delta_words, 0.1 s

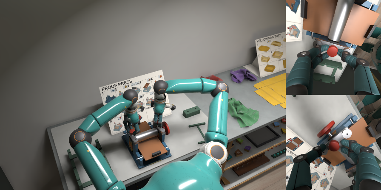R 85 997 1011, 0 100 1, -21 1 -98, 38, tips 0 -28 145, 12 28 146, -12 27 146. L -59 999 938, 1 100 0, 64 -1 -77, 18, tips 0 18 144, 12 -19 146, -12 -17 146. Base. Camera 1177, 0 63 78, 100 0 0

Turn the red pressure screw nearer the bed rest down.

R ccw 24 open 1t500499500i500501500m500501500 L right 2 up 1 cw 1 close 15t500475488i500523490m500520491 B500500500
